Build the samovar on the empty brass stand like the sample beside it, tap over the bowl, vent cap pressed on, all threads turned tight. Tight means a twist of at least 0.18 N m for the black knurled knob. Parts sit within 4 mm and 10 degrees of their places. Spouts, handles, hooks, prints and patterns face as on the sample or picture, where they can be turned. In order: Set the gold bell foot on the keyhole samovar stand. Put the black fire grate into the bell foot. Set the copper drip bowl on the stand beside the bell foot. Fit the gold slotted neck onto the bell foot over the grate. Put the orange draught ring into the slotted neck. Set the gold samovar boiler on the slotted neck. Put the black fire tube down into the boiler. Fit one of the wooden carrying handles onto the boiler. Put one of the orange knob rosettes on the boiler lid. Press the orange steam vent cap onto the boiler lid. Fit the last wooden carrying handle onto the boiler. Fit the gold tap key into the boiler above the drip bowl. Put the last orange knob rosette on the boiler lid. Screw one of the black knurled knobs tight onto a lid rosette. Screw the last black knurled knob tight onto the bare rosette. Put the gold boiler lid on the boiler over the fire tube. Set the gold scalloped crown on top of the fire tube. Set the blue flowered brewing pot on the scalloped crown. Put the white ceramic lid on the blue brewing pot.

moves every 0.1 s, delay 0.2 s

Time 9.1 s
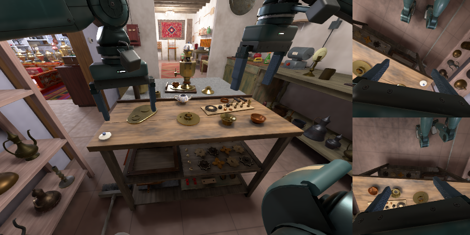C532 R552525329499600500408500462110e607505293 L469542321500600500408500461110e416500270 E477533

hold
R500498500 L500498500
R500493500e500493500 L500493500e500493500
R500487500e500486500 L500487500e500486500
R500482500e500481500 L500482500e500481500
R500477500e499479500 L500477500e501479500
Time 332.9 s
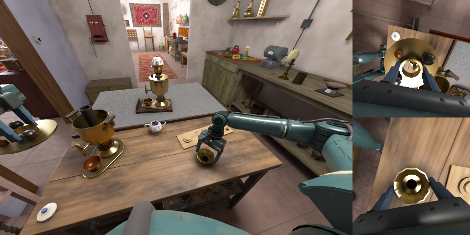C537 R536627336481596482429499570089e606558303 L382561319501600499469501595054e371531249 E486538

L490487522501488501500e511485517
L495492514501493501500
L498496507500497501500
hold
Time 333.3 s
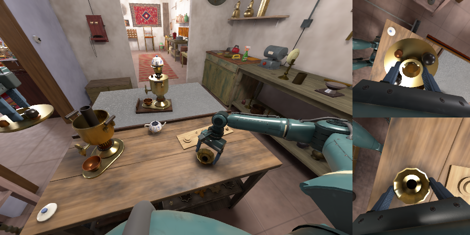C537 R536628336481596482429499570089e606558303 L377555328501600500452500588054e376525258 E486538

hold
hold
R500496500 L505500500
R500491500 L512500500
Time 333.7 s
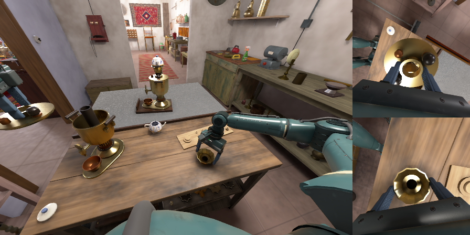C537 R536628336481596482429499570089e606558303 L377555329500600500451500587054e376525258 E486538

R500484500 L523500500
R500479500 L534500499
R500474500 L544501499e503495502
R500470500 L548501499500500499500e505490504
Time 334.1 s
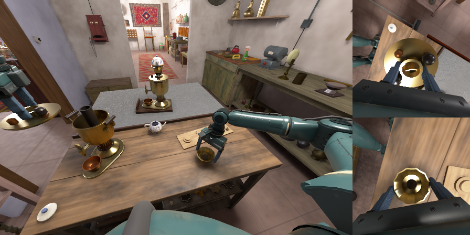C537 R536621336481596482429499570089e607556303 L387555329500600500451500587054e377526259 E486538

R500463500 L545500499e507492509
R500458500 L538500499e507496510
R500462500 L526500500e505498507
R500469500 L516500500
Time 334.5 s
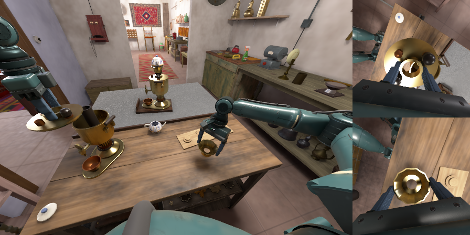C537 R536606336481597482429499570089e608550303 L406556329500600500451500587054e379522262 E486538

R500478499 L507500500
R500487499
R500494500
hold
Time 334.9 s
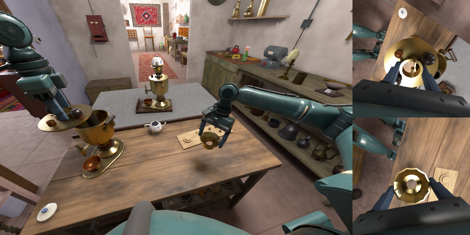C537 R537596336481597482429499570089e608547303 L410556329501600500451500587054e380522263 E486538

hold
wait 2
L500499503
L499499508
L497500515500500501500
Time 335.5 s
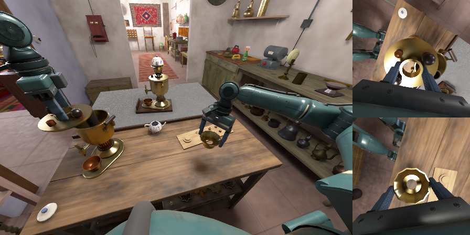C537 R537595336481597482429499570089e608547303 L410556329501600500451500587054e380522264 E486538

L496501522
L495501529
L494502534500500501500
L494503534
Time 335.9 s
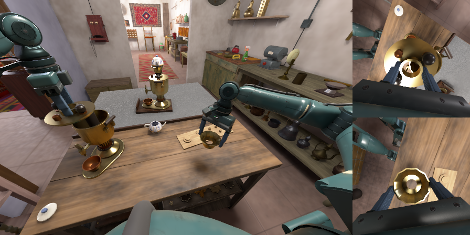C537 R537595336481597482429499570089e608547303 L408557339500600500451500587054e386522271 E486538

L494504531500500501500
L496506522
L498509513
L499509506
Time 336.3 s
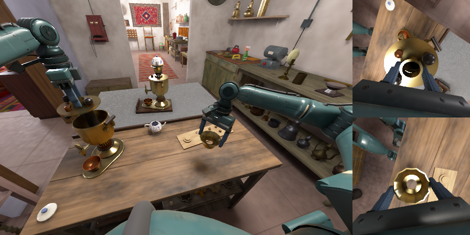C537 R537595336481597482429499570089e608547303 L406559351499600499451501587054e395523280 E486538

L499508502
L500506500e499500499
L500505500e499499499
L500502500
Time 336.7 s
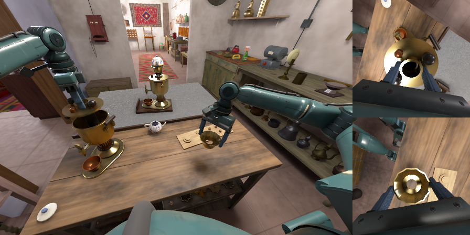C537 R537595336481597482429499570089e608547303 L406563353499600499451500587054e396524281 E486538

hold
hold
hold
L501504499
L501509499
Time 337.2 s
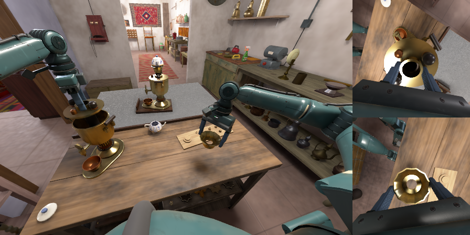C537 R537595336481597482429499570089e608547303 L406564353499600499451500587054e396524281 E486538

L501514500501500498500
L501516500502500497500
L500516500502500497500
L500514500501500497500
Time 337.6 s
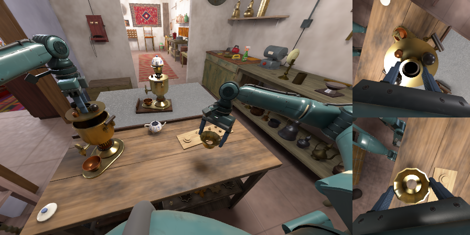C537 R537595336481597482429499570089e608547303 L406569353501600500451500587054e393527280 E486538

L501510500501500498500
L501506500
L498502499
L497500498
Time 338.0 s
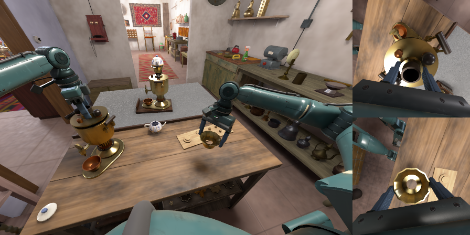C537 R537595336481597482429499570089e608547303 L406575353504600502451500587054e392530279 E486538

L498501498499500501500
L499504499499500502500
L500505500498500503500
L501504501498500504500
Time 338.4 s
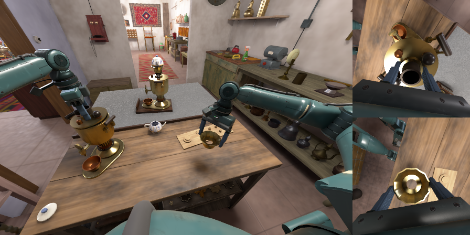C537 R537595336481597482429499570089e608547303 L405576353503600502451500587054e391531279 E486538

L501502501498500503500
hold
hold
L500501500500500500510
